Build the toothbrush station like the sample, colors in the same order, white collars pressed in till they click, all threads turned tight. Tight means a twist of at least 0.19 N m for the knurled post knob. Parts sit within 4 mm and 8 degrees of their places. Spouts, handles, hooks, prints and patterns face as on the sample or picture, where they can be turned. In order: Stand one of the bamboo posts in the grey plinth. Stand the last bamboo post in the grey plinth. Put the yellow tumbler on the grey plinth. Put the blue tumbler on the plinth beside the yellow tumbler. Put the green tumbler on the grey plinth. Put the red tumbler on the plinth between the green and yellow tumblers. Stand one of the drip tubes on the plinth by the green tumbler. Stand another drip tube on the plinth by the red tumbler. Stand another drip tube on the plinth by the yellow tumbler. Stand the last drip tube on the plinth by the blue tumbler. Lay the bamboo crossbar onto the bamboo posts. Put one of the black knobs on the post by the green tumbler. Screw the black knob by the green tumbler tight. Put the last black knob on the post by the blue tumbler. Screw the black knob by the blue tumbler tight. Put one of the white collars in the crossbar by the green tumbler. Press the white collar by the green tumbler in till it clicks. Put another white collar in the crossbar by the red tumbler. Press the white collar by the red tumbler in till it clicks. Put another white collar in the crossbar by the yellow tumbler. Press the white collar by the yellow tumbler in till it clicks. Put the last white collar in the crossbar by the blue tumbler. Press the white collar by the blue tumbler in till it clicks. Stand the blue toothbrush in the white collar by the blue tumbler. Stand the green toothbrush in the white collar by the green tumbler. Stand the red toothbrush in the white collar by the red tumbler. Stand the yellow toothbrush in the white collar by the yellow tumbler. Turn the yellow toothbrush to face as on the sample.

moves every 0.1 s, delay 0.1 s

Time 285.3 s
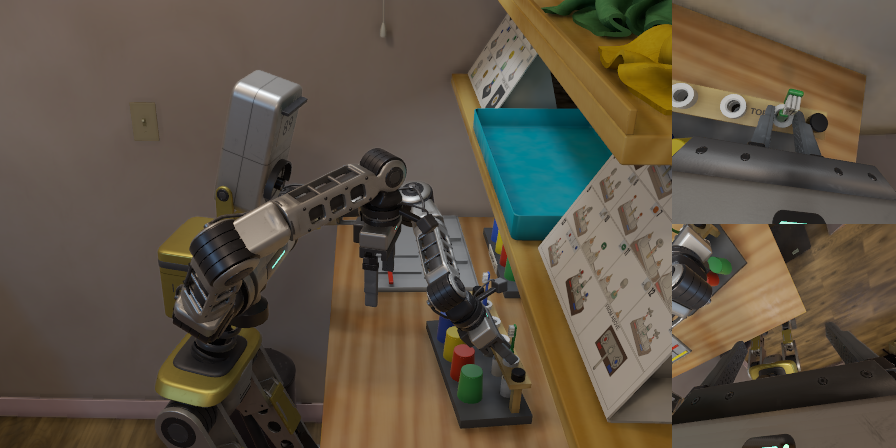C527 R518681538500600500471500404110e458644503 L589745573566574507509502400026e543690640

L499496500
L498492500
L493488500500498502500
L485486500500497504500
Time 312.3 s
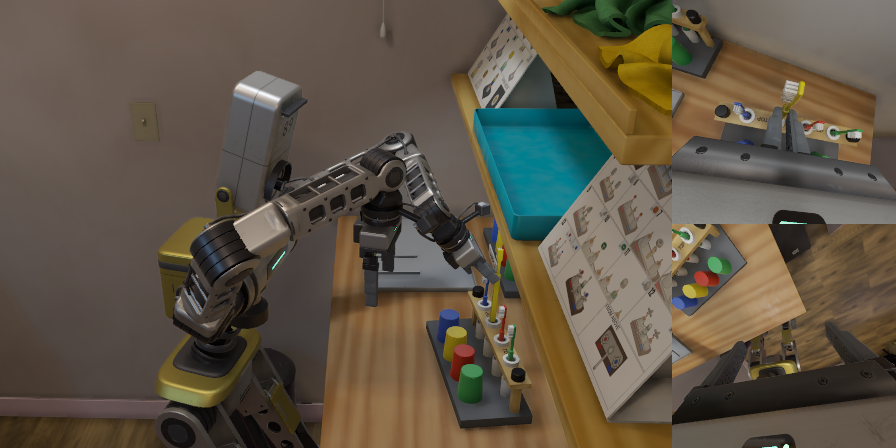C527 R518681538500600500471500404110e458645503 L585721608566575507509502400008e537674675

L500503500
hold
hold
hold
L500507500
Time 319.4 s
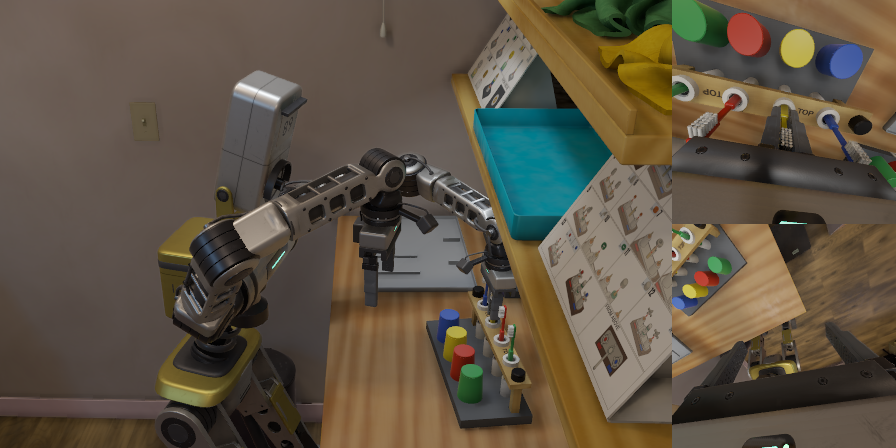C527 R518681538500600500471500404110e458644503 L586745608499600501491499600027e543684665

hold
L497497499500501500534
L491494499
L483493498
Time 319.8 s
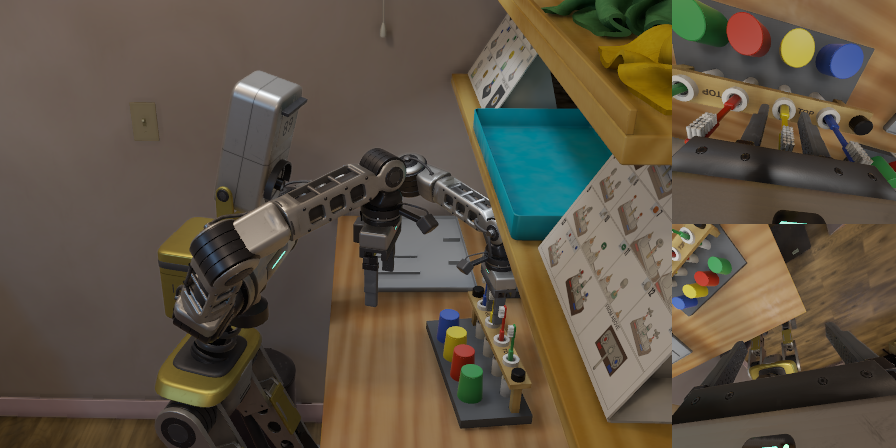C527 R518681538500600500471500404110e458644503 L585744608499600501492499600061e542683666

L477494497
L478496497
L486497498
L493499499e498495502
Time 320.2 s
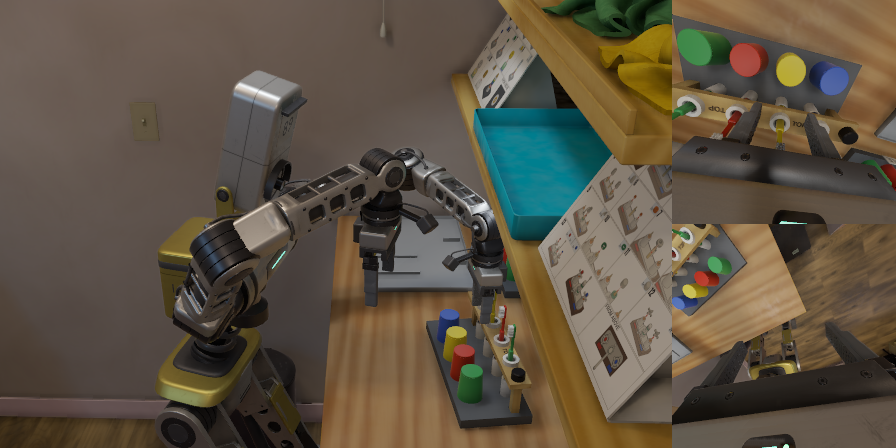C527 R518681538500600500471500404110e458644503 L577742607499600501492499600061e541681669

hold
L499500500500500500500
hold
hold
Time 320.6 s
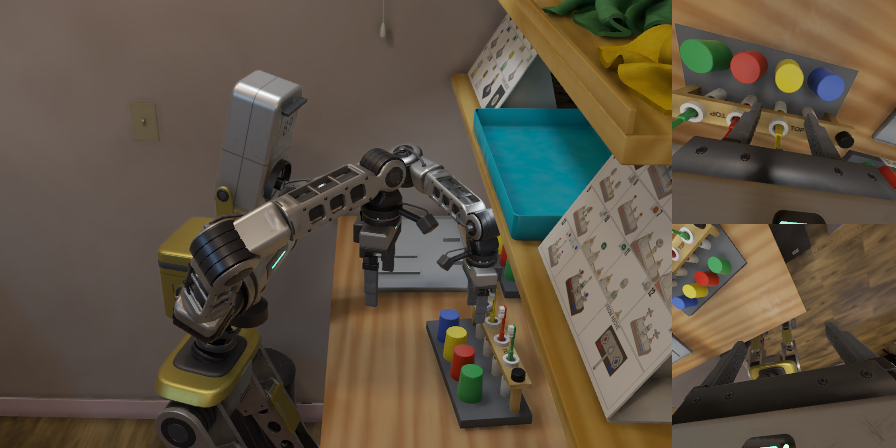C527 R518681538500600500471500404110e458644503 L576742607499600501492499600061e541680670

L493500499
L484500498
L469499496
L457497494
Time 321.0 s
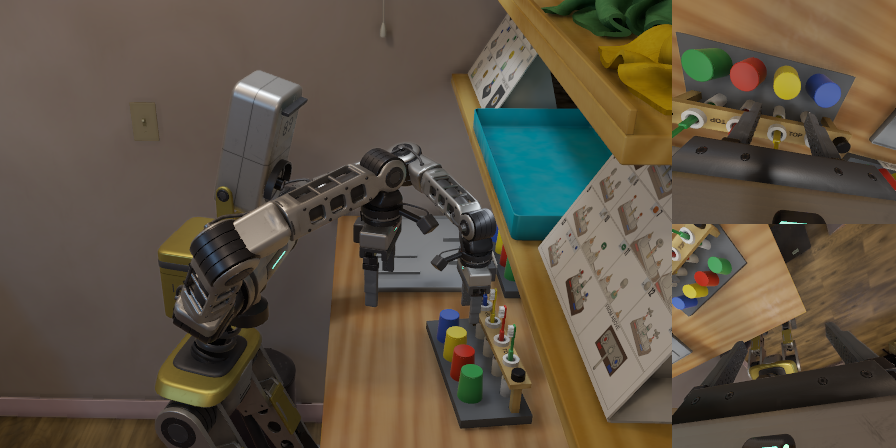C527 R518681538500600500471500404110e458644503 L569742607499600501492499600061e540679672

L451493493
L451491494
L459490495
L469492496
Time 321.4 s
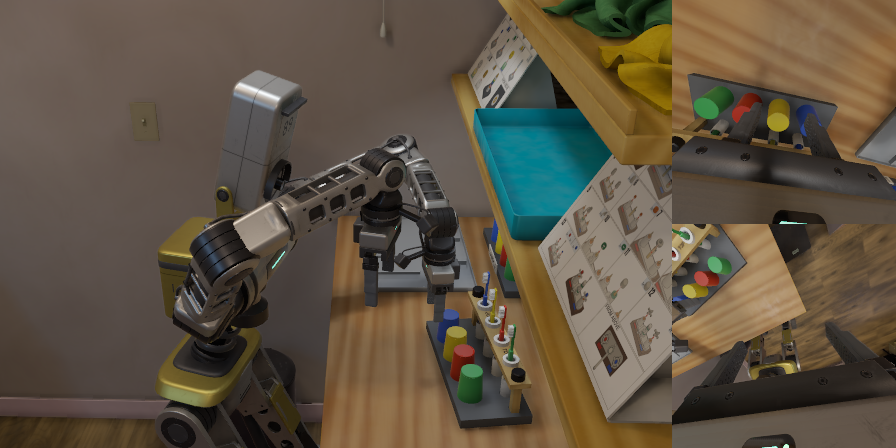C527 R518681538500600500471500404110e458644503 L549738605500600501492499600061e537675676

L481495497
L490497498
hold
L499500500
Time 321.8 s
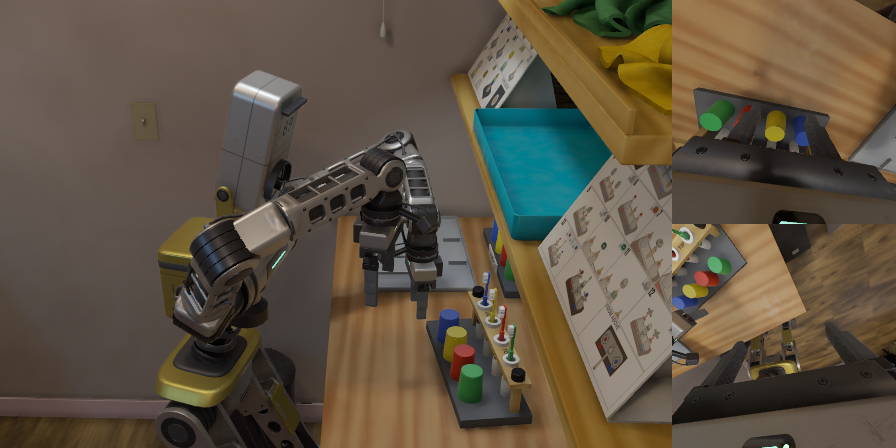C527 R518681538500600500471500404110e458644503 L543737604499600501492499600061e537673676

hold
hold
hold
hold
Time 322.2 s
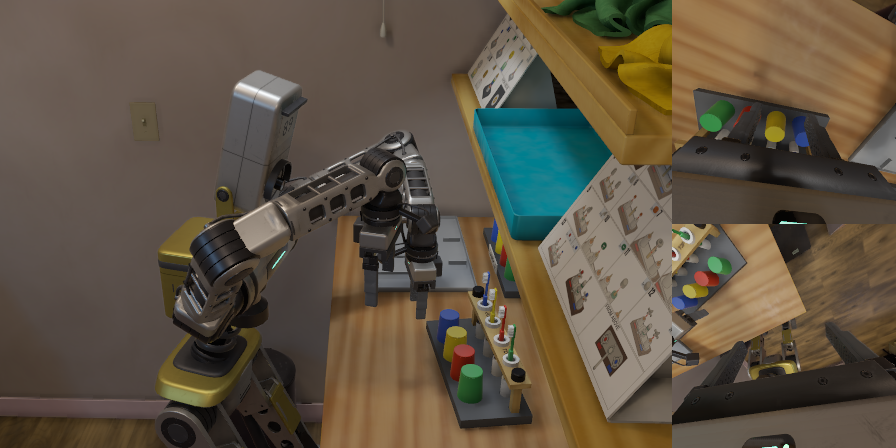C527 R518681538500600500471500404110e458644503 L543737605499600501492499600061e537674676

hold
hold
hold
hold
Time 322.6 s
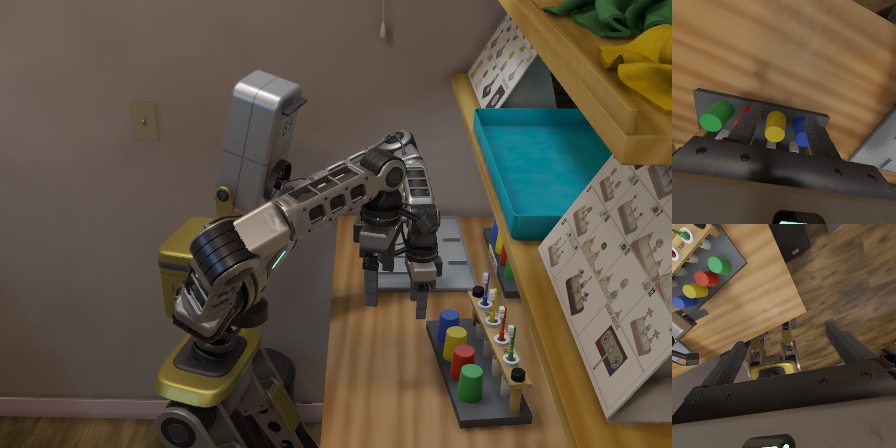C527 R518681538500600500471500404110e458644503 L543737605499600501492499600061e537674676

done
